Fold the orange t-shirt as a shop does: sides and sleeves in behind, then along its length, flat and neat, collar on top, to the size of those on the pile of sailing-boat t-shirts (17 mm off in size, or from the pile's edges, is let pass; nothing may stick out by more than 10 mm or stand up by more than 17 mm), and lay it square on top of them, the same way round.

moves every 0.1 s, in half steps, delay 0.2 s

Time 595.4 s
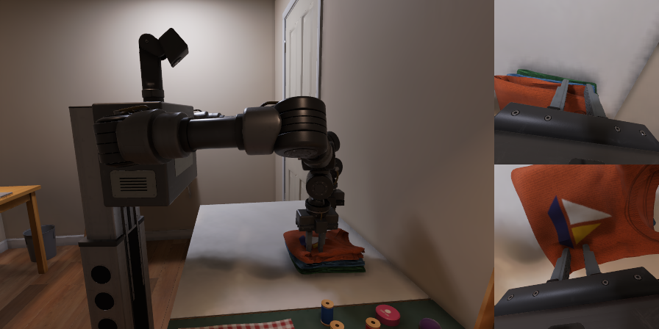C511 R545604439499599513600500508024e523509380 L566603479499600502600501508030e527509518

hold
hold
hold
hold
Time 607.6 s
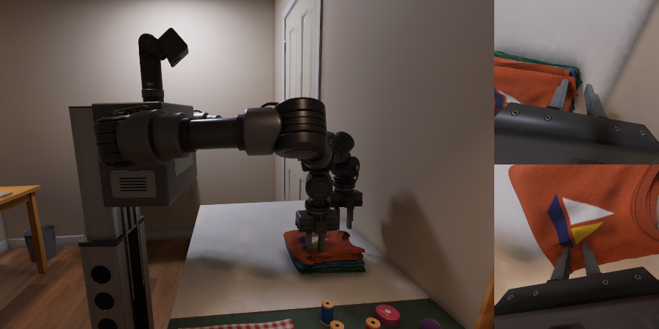C511 R546604439499599512600500508024e523509381 L579600474500600496600500508032e525512505

L468480486500500500504
L462486485
L459494487500500502500
L461502489
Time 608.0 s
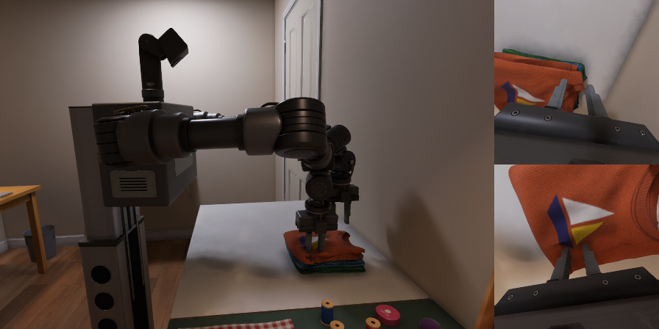C511 R546604439499599512600500508024e523509381 L573595471502600497600498508036e526507512

L467506492499500504500
L480504496
hold
hold
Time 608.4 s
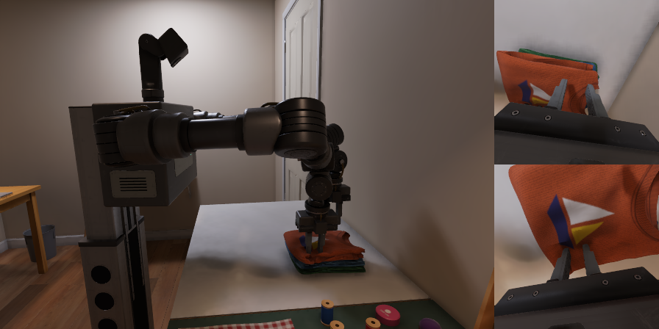C511 R546604439499599512600500508024e523509381 L566595469501600497600500508036e527507515

hold
L501502508
L500502514500500500497
L499504522502500500500
L501506526e502494518
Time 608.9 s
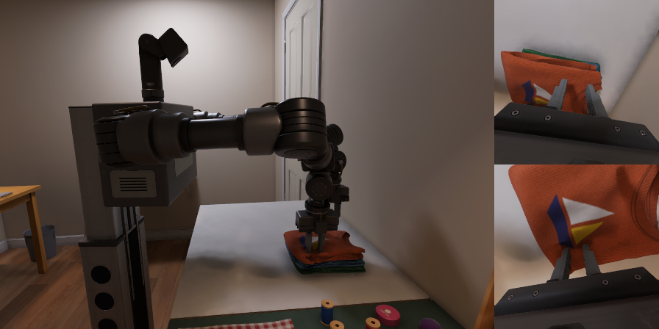C511 R546604439499599512600500508024e523509381 L566595470500600497600500508036e527507517

L502510529504500501500
L501512526
L499516522504500501500
L502520518
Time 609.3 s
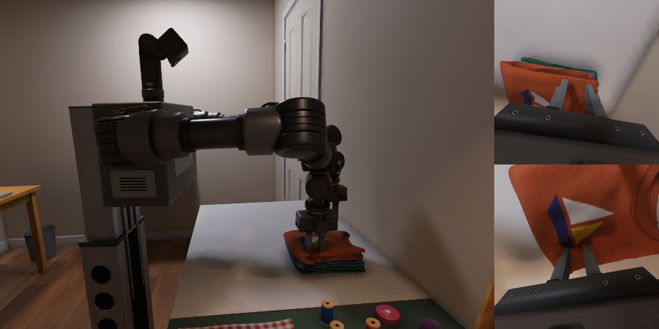C511 R546604439499599512600500508024e523509381 L566597475500600498600500508033e527507520

L504526517504500501497
L504528515504500501500
L503528508504500501500
L502526502
